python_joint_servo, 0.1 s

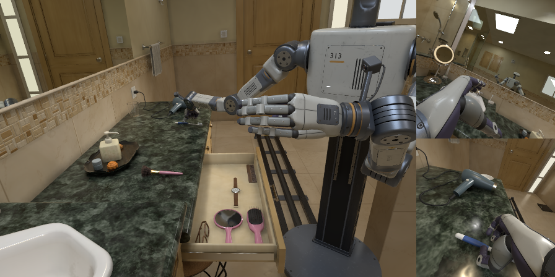R joints -5 45 99 44 -31 -55 83, -53 -921 169, 14 -40 -91, -95 -32 0, 14, tips 17 26 107, 17 68 108, 6 44 74, -10 40 66, -21 39 59. L joints 38 -12 0 94 58 -67 16, 621 -49 550, -4 -96 -26, -89 15 -42, 96, tips 15 12 123, 21 -106 124, 4 -106 125, -13 -107 122, -28 -104 102. Torso joints 697. Base. Camera 1070 184 713, -71 -59 -39, -62 78 -5
right.servo_j([-0.085, 0.784, 1.720, 0.769, -0.536, -0.964, 1.452])
right.gripper.move(0.014)
right.move_thumb(0.017, 0.026, 0.107)
right.move_index(0.017, 0.068, 0.108)
right.move_middle(0.006, 0.044, 0.074)
right.move_ring(-0.010, 0.040, 0.066)
right.move_little(-0.021, 0.039, 0.059)
left.servo_j([0.671, -0.209, 0.006, 1.648, 1.016, -1.174, 0.281])
left.gripper.move(0.096)
left.move_thumb(0.015, 0.012, 0.123)
left.move_index(0.021, -0.106, 0.124)
left.move_middle(0.004, -0.106, 0.125)
left.move_ring(-0.013, -0.107, 0.122)
left.move_little(-0.028, -0.104, 0.102)
torso.move(0.697)
base.move(0.000, 0.000, 0.000)

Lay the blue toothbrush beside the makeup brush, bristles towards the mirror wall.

right.servo_j([-0.095, 0.790, 1.719, 0.699, -0.547, -0.903, 1.490])
right.move_middle(0.005, 0.044, 0.074)
right.move_ring(-0.010, 0.041, 0.066)
right.move_little(-0.021, 0.039, 0.060)
left.servo_j([0.671, -0.209, 0.006, 1.647, 1.017, -1.174, 0.280])
